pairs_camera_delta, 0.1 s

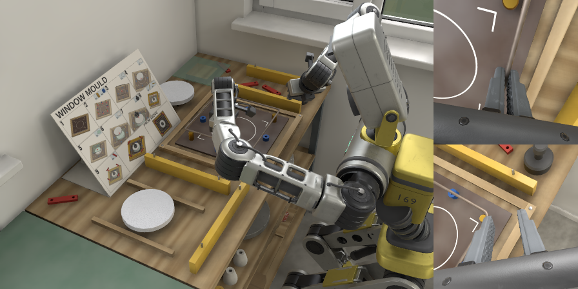R 266 -164 1508, -14 18 97, 97 -16 17, 31. L 26 -12 1447, 4 73 68, -46 62 -64, 5. Base. Camera 1773, -2 -77 -64

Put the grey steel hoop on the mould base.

R: position x=+0 y=+0 z=+0 | L: position x=+1 y=+4 z=+5 rotation rx=+0.4 ry=+0.1 rz=-0.1 grip=-5 | base forward=+0 left=+0 turn_left=+0.0
